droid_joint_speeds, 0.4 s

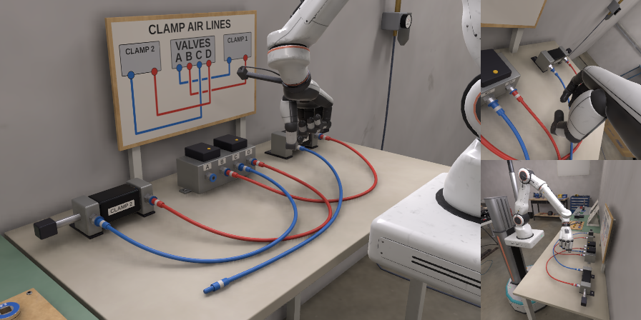R joints -3 14 125 -70 53 101, 538 -101 99, -3 -2 -100, 33 -95 1, 10, tips 25 44 155, 25 90 157, 9 62 105, -14 57 94, -31 55 84. Torso joints 522. Base. Camera -125 802 473, 65 -68 -34, -72 -69 -1

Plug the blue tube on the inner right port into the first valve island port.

[-0.48, -0.30, 0.39, -0.07, -0.12, 0.07, 0.93, 0.000, 0.000, 0.000, 0.000, 0.000, 0.000, 0.000, 0.000, 0.000, 0.000, 0.000, 0.000, 0.000, 0.000, 0.000, 0.000, 0.000, 0.000, 0.000]
